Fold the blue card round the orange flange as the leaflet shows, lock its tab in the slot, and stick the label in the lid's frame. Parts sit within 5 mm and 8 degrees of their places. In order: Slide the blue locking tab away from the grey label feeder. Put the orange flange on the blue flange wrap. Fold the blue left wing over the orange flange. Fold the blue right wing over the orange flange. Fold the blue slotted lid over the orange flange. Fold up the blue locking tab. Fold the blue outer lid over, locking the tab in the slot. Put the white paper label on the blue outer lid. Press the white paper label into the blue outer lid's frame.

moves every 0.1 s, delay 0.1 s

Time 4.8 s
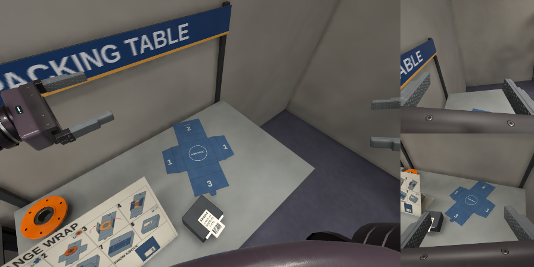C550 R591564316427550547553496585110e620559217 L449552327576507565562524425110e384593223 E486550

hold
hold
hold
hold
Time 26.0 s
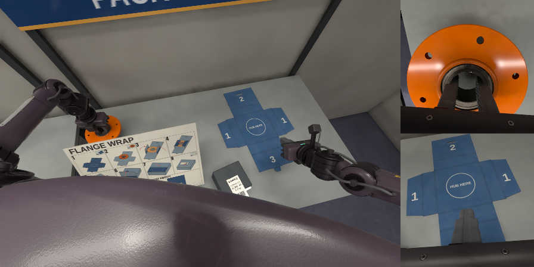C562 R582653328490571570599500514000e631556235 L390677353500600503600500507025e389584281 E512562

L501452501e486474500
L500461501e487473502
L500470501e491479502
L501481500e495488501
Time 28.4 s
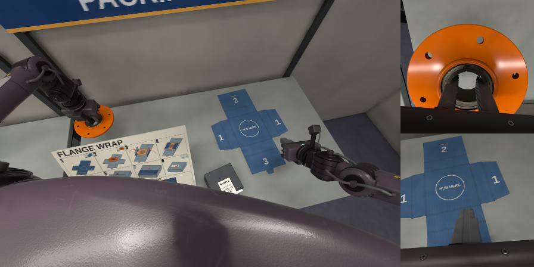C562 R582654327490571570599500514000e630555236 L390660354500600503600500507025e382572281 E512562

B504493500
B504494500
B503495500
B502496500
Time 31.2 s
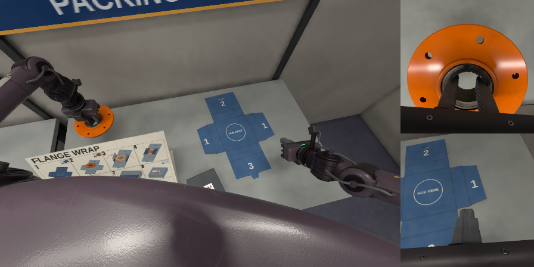C562 R582654328490571570599500514000e631555236 L390660354500600503600500507025e382572281 E512562

B502495500
B503494500
B504493500
B505492500
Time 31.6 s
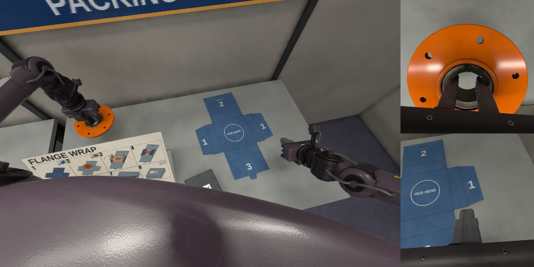C562 R582654328490571570599500514000e630555236 L390660354500600503600500507025e382572281 E512562

B505491500
B505491500
B505491500
B504492500
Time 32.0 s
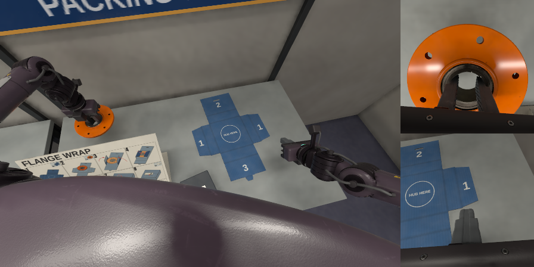C562 R582654327490571570599500514000e630555236 L390660354500600503600500507025e381572280 E512562

B504492500
B504493500
B504493500
B503494500
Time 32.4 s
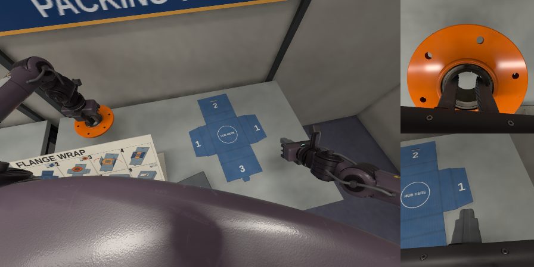C562 R582654327490571570599500514000e630555236 L390660354500600503600500507025e382572281 E512562

B503495500
B502497500
B501498500
hold
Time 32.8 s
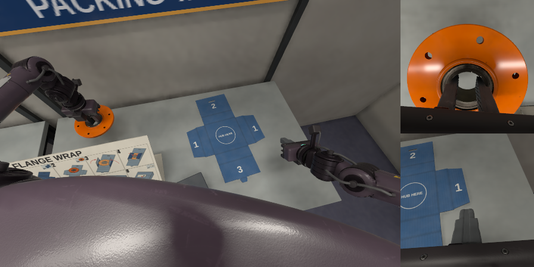C562 R582654327490571570599500514000e630555236 L390660354500600503600500507025e382572281 E512562

B501499501
B501498500
B502496500
B503495500
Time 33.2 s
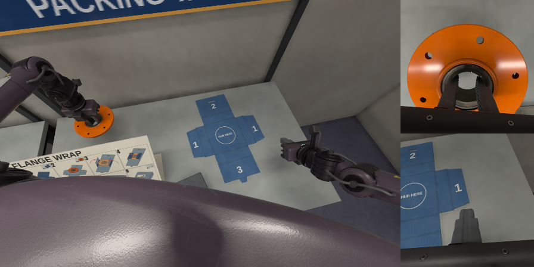C562 R582654327490571570599500514000e631555236 L390660354500600503600500507025e382572280 E512562

B503494500
B504493500
B504492500
B505492500
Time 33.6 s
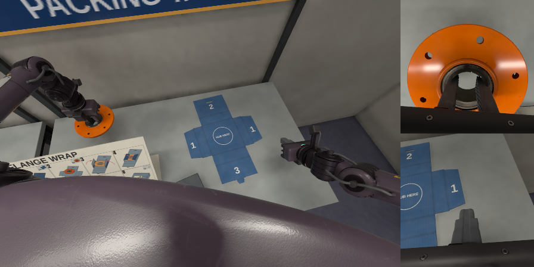C562 R582654328490571570599500514000e630555236 L390660354500600503600500507025e382572281 E512562

B505491500
B505491500
B504492500
B504492500
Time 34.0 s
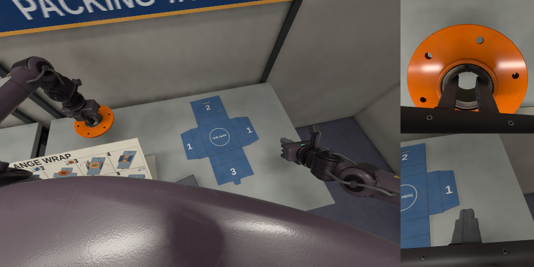C562 R582654327490571570599500514000e630555236 L390660354500600503600500507025e381572280 E512562

B504492500
B504493500
B503495500
B503496500
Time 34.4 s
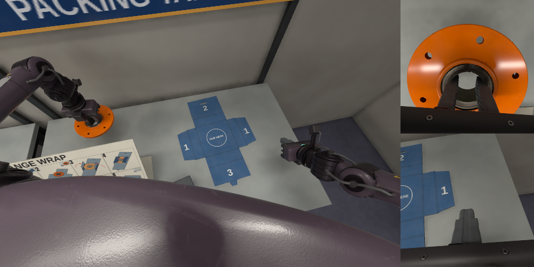C562 R582654327490571570599500514000e630555236 L390660354500600503600500507025e382572280 E512562

B502497500
B501498500
hold
B501499500
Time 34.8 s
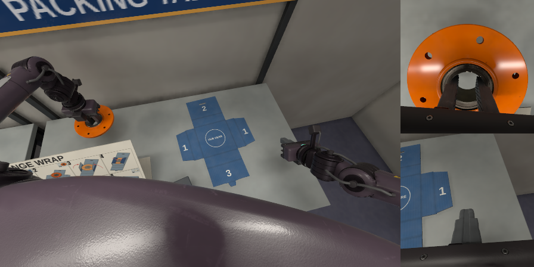C562 R582654327490571570599500514000e630555236 L390660354500600503600500507025e382572280 E512562

B501497500
B502496500
B503495500
B504494500
